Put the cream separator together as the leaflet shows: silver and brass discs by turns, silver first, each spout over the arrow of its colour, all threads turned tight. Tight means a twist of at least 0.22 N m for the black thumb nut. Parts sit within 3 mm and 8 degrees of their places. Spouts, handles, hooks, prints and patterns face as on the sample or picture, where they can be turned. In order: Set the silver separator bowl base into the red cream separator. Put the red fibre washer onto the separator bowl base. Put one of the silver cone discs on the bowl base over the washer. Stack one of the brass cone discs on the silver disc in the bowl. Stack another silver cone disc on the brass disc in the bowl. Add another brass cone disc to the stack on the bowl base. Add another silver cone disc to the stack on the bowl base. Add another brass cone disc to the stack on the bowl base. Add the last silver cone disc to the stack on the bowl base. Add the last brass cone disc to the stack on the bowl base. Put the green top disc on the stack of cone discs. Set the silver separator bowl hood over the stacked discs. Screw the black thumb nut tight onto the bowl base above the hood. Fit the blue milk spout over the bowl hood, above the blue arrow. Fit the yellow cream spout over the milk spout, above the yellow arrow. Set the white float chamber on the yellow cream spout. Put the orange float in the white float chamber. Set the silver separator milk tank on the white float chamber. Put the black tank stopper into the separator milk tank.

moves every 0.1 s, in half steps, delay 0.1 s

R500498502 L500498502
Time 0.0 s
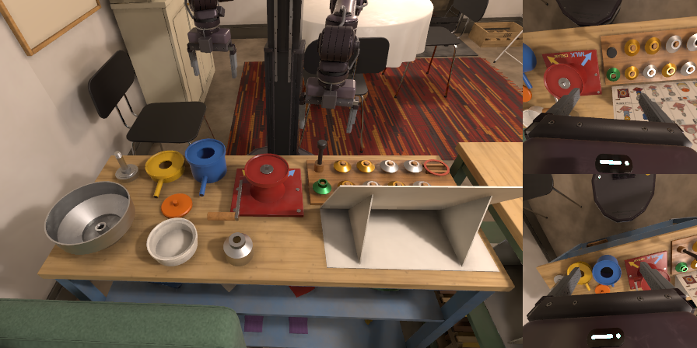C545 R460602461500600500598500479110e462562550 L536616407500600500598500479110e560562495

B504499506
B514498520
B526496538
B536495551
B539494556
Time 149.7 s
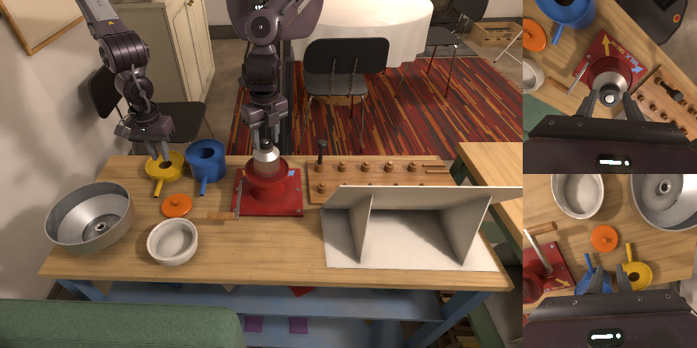C545 R424633401500600500402500519022e388532458 L497626406500600500586500551048e551509434

L502498502498462500500
L502498502498436500500
L502498504500414500500
L502498502500402500500
L502500502500400500500
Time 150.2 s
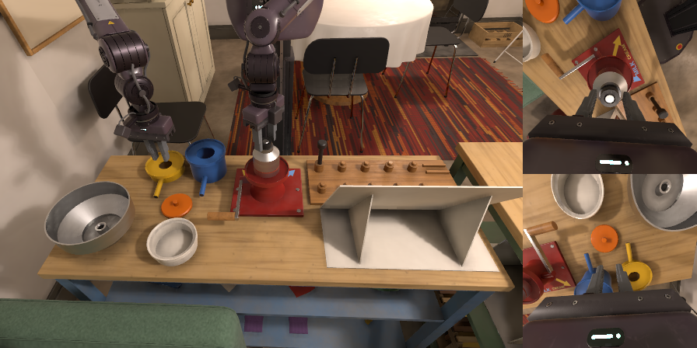C545 R424632401500600500402500519022e388532458 L497626406500600500555500584048e554513432

L502500502500400500500
L502498502498398500500
L502498502498398500500
L502498502500400500500
L502500502500400500500
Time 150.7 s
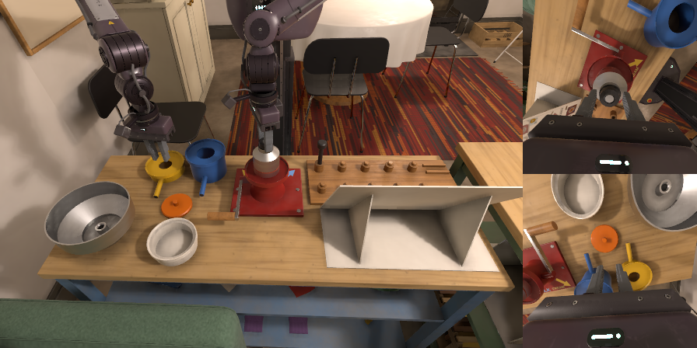C545 R424632401500600500402500519022e388532458 L497626406500600500462500593048e560522428

L502500502500398500500
L504500502498398500500
L502498502498400500500e502522496
L502498502500400500500e494504500
L502498502500398500500e490496501
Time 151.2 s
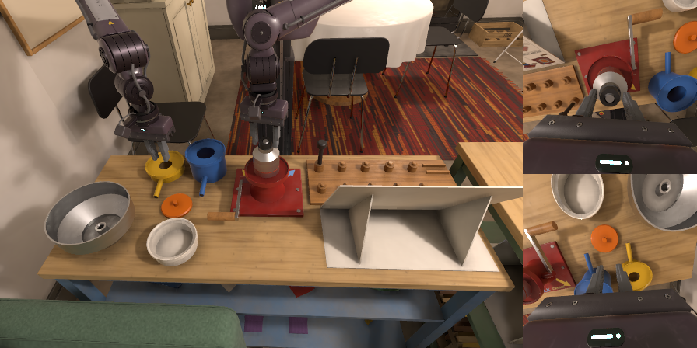C545 R424632401500600500402500519022e388532458 L497626405500600500402500522048e563530426

L502498502500398500500e494502500
L502498504500400500500e496502500
L502500502498400500500e496500500
L502500502498398500500e494502500
L502498502500398500500e496504500
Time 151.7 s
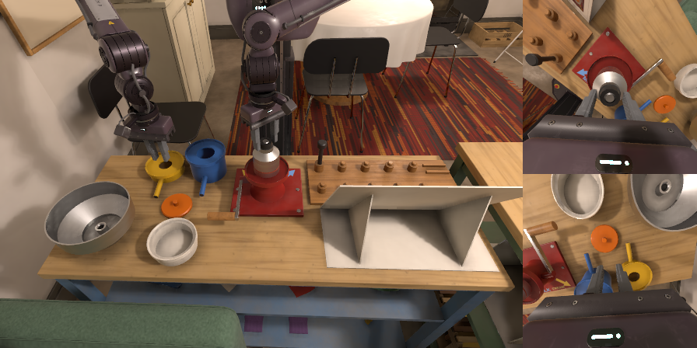C545 R424632401500600500402500519022e388533458 L497626405501600500426500433048e562529427

L502498502500398500500e496504500
L502498502500398500500e494504500
L502498504500400500500e496500500
L502500504500408500500e494500500
L502500502500424500500
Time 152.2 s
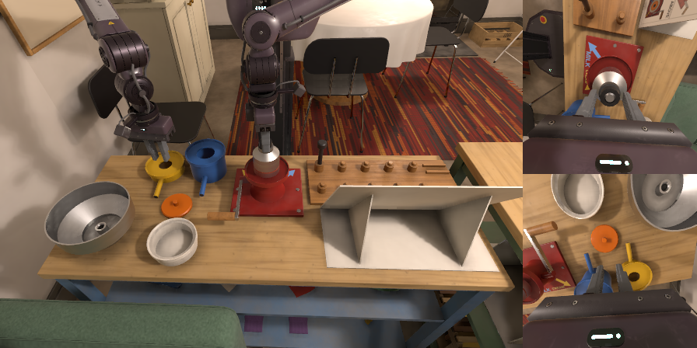C545 R424632401500600500402500519022e388533458 L497626406501600501514500401048e562529427

L502498502500450500477
L502498502498478500500
hold
L502498502500500500500
L502498502
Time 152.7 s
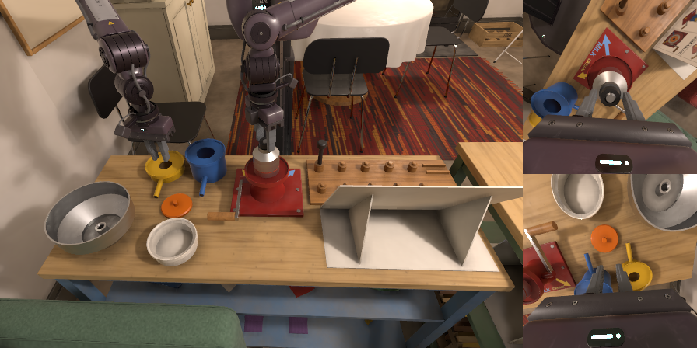C545 R424633401500600500402500519022e388533458 L497626406501600500551500414048e563531426

hold
hold
hold
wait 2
L502500504500526500500
L502500504500556500500
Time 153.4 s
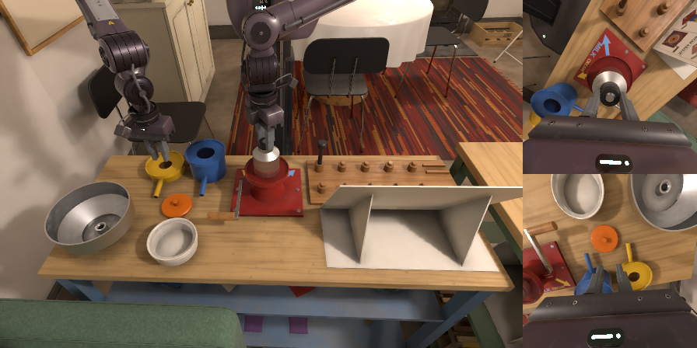C545 R424632401500600500402500519022e388533458 L497626405501600500551500414035e563531426

L502500504500580500500
L502500502502594500500e486474505
L502500502502600500500
L502500504500602500500
L502500504500604500500e480470509
